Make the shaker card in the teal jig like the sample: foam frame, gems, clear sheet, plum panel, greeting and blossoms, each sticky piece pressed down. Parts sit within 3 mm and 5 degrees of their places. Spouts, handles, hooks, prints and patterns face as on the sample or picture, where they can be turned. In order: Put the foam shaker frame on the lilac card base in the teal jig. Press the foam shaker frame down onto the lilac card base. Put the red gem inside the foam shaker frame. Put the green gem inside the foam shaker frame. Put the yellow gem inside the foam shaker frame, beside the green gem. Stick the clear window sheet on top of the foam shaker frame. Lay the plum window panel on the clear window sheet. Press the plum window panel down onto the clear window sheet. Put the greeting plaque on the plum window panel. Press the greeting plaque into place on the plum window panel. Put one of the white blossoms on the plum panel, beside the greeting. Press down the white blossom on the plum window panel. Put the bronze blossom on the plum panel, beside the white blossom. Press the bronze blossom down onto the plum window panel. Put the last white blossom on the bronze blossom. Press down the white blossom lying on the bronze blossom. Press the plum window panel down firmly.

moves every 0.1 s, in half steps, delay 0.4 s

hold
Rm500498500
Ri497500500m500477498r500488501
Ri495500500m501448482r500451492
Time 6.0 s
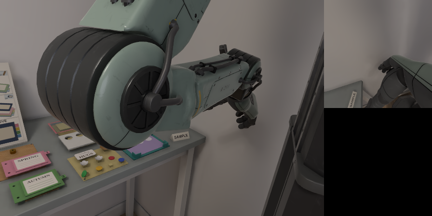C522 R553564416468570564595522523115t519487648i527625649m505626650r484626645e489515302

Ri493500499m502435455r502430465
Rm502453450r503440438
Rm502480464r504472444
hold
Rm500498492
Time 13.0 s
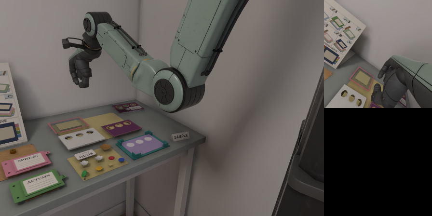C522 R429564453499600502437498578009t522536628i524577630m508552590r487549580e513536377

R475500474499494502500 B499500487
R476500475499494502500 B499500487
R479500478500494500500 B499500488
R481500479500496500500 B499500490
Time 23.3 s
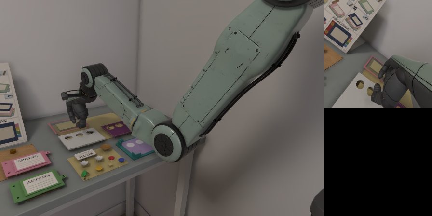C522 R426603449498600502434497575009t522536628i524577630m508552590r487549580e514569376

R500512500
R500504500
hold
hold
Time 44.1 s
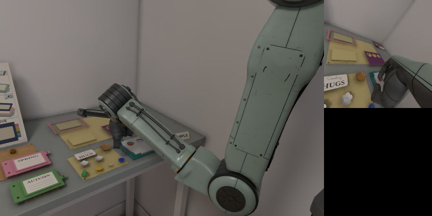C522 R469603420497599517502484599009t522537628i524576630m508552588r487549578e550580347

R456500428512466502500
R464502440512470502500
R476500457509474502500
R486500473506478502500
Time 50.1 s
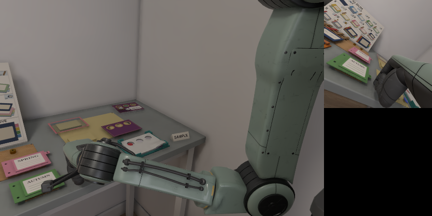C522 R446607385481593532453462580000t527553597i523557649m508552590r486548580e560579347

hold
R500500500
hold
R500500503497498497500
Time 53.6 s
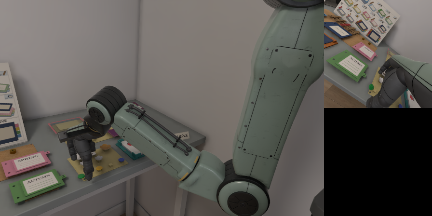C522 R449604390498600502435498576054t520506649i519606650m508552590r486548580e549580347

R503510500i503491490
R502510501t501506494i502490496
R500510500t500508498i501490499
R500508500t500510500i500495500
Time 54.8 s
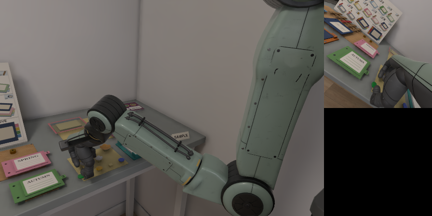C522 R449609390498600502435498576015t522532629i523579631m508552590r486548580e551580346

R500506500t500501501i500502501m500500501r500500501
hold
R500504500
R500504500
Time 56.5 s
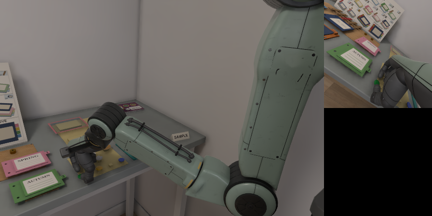C522 R449614390498600502435498576012t522534629i524578630m508552589r487548580e553580346

R500502500t500505500i500495500
hold
Ri501495500
Ri501495500
Ri501495500
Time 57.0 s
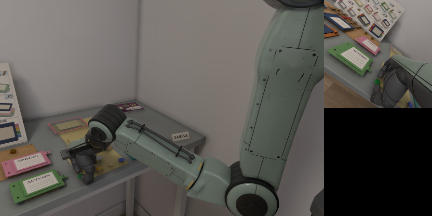C522 R449615390498600502435498576011t523535628i524578630m508552589r487548580e553580345

Rt500498500i500499499
Rt500500499i500497498m500500498r500500498
Rt500501499i500498498m500500496r500500496
Rt500503500i500497499
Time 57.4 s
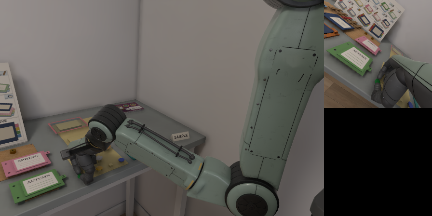C522 R449615390498600502435498576005t523539628i524572631m508552589r487548580e553580345

Rt500503500m500500496r500500496
Ri500496499m500500496r500501497
hold
R500500500
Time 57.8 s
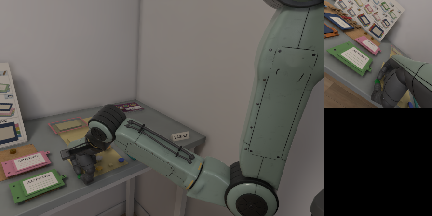C522 R449615390498600502435498576005t522538628i524572630m508552586r487548577e553580345

R500484500
R503468505
R517460524t501505498i501495498m500501499r500501498
R531462544t501506498m500501498
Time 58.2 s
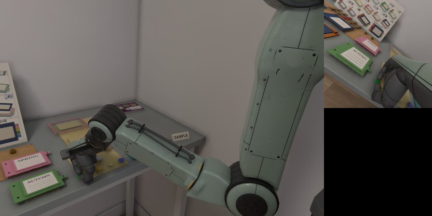C522 R449615390498600502435498576005t522538628i524571631m508552582r487549573e553580346

R538474557
R545488565t501508497i501494497m500500497r500501497
R553496574
R558500581m500500497r500501497
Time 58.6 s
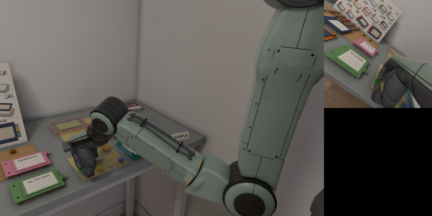C522 R452608393498600502435498576005t522538629i524571631m508553581r487550572e553580345

R561500586
R562500589
R563500590
R562500589
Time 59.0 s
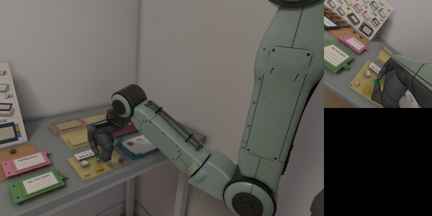C522 R462605409498600501435498576005t522538629i524571631m508553578r486551569e554580344

R557500582m500501499
R551502573
R543506558
R531512544
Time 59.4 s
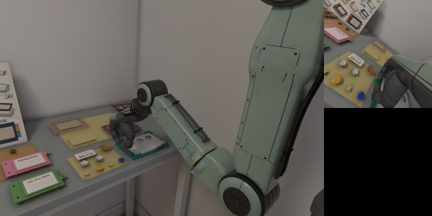C522 R476606428498600501435498576005t522538629i524571631m508553577r486551568e550580346

R517520524
R505524509
R500518500
hold
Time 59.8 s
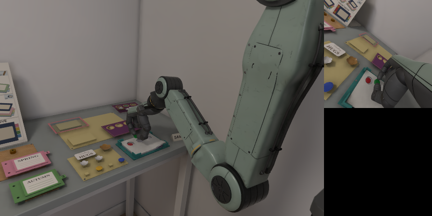C522 R487607443498600501435498576005t522538629i524571631m508554576r486551568e548580351

hold
hold
R500506500
R500512500
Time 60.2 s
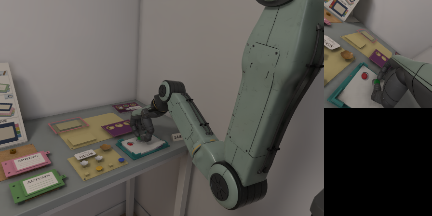C522 R488611446498600502435498576005t522538629i524571631m508554576r486551568e548580351

R499512502
R499506502
R500502500
R500502500
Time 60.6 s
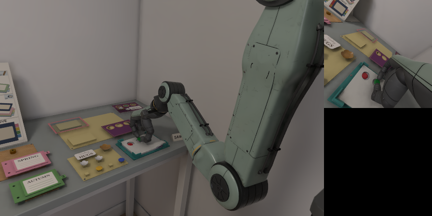C522 R488612446498600502435498576005t522538629i524571631m508554576r486551568e548580351

hold
hold
hold
hold
Rt501507497i501495498
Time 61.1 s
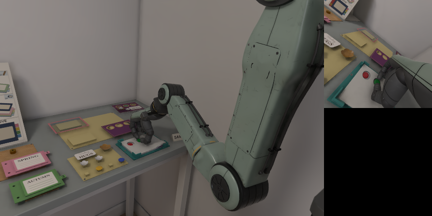C522 R488613446498600502435498576005t522538629i524571631m508554576r486551568e548580350

Rt500503498i500498499
Rt500499500i500501500
hold
Rt500499500
Rt500498500i500502500
Rt500497500i499503500
Rt500496500i499504500
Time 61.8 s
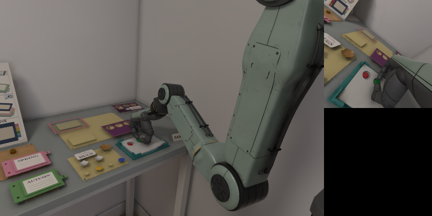C522 R488613446498600502435497576006t522538629i524571631m508554576r486551568e548580350

Rt500496501
hold
Ri500503501m500499503r500499503
Rt500503500i500501500m500498514r500497512
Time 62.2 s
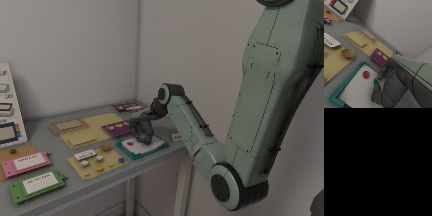C522 R488613446498600502435498576010t522535628i524574630m508554576r486551568e548580350

Rt500502499i500498499m500498512r500497511
Rt500504498i500495498m500500506r500499505
R498490499500498500500t500502499i500497499m500501500
R495476493500494500500t500500501i500501500m500500501r500501500
R488476480500482500500t500497501i499505501m500500502r500500502
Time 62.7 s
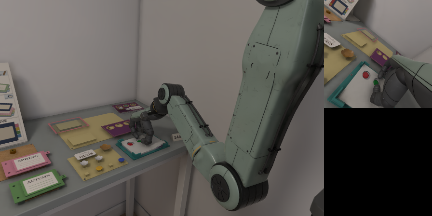C522 R488613446498600502435498576010t522535629i524576630m508552584r487549575e548580351

R478484464500470500500i499505501m500500502
R469492449500462500500
R462498436500454500500m500500501
R455500425499450502500
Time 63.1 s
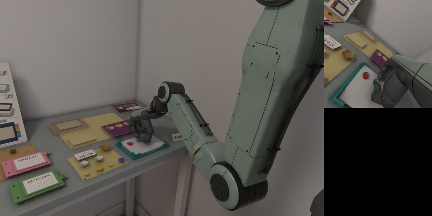C522 R487610445498600502432498573007t522537628i524574629m508552588r487549578e548580351

R451500418499448502500i500501500
R449500414497446500500
R449500414497446500500
R450500415499448502500
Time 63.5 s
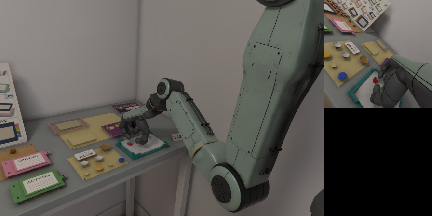C522 R480608432498600502413497549012t522534628i523578630m508552589r487549579e549580349

R452500420499450502500
R459500430497454500500
R466500444497460500500
R478506464497472500500
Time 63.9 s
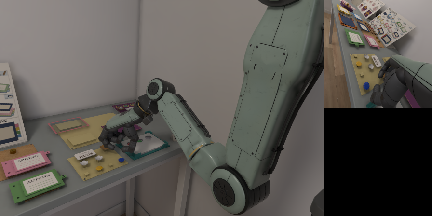C522 R469608413498600501401498510012t522534628i523579630m508552590r487549579e548580349

R488512483497486500500
R495510493499494502500
hold
hold
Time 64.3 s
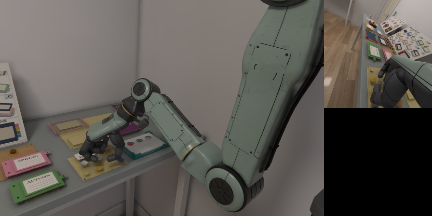C522 R460608399498600500403498478012t522534628i523579630m508552590r487549579e545579352

R502508501
R502516501
R502514501
R502510501
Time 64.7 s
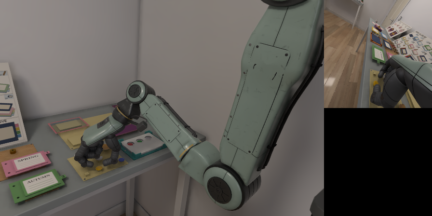C522 R459610398497600500404497473012t522534628i523579630m508552590r487549579e545579352

hold
hold
hold
Rt500503500i500497500
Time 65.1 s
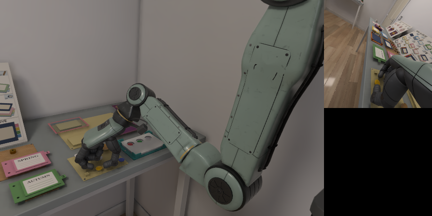C522 R459613398497600499404497473012t522534628i523579630m508552590r487549579e546579351

Rt500505500i501495500
hold
Ri501495500
Ri500495500
Rt500501500
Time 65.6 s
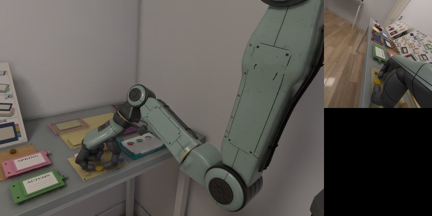C522 R460613398497600500404497474007t522537628i524575630m508552590r487549579e546579351

Rt500498499i500499499
Rt500501498i500498498m500500498r500500498
Rt501504498i501496498m500499496r500500496
Ri501496498
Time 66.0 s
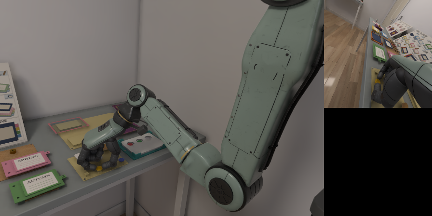C522 R460613398497600500404497474005t522538629i524572631m508552590r487549579e546579351

Rt500505499i501494498m500500496r500500497
Rm500500496r500500497
Rt500506498m500500496r500500497
Rm500500496r500501497
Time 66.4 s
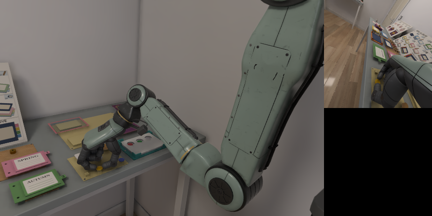C522 R460613398497600500404497474004t523538628i524572630m508551586r487549576e546579351

Rm500500496r500501497
R500494503
R502480504m500501497r500501497
R510472516
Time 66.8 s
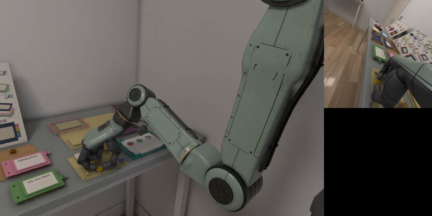C522 R460613398497600500404497474004t523538628i524571631m508552581r487549572e546579351

R522478533500502500500
R532486549i501494497m500501498r500501498
R537494559498502499500
R544498567498504499500
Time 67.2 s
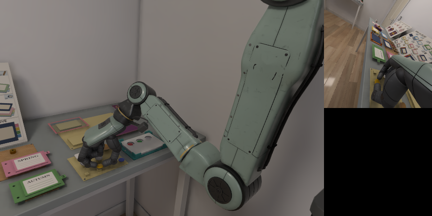C522 R461609400497600500404497474005t523538629i524571631m508553577r487550569e545579352

R549500576500504500500
R554500583501504498500
R555500584501504498500
R555500584501504498500
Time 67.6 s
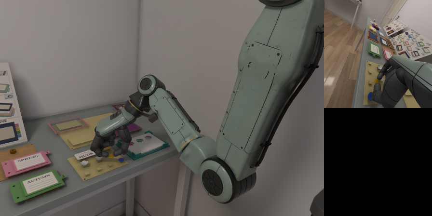C522 R469607412497600499403497476005t523538629i524571631m508554576r487551567e543579357

R554500583
R551500580501504498500
R549500576
R542500565501502498500
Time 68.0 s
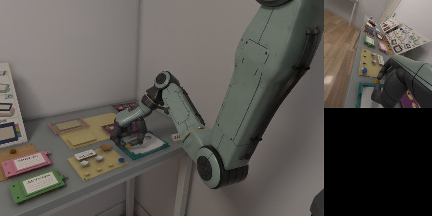C522 R481608431497600499402497479005t523538629i524571631m508554576r487551567e542577367

R535502552501502498500
R523508535501502498500
R512514517501502498500
R503514505
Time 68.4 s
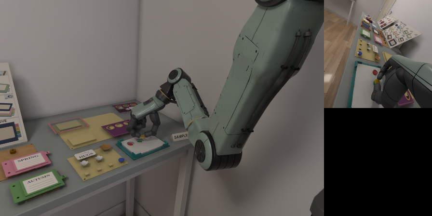C522 R491608447497600499402496481005t523538629i524571631m508554576r487551567e542574379

R500508500
hold
hold
R500506500
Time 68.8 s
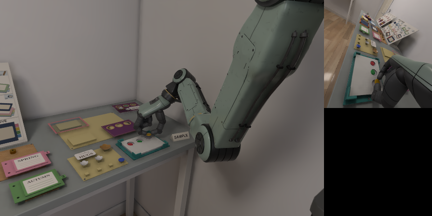C522 R495610452497600499402497482005t523538629i524571631m508554576r487551567e543573382

R498512499
R498512499
R500508500
R500504500
Rt500504499i501495498m500500501r500500501
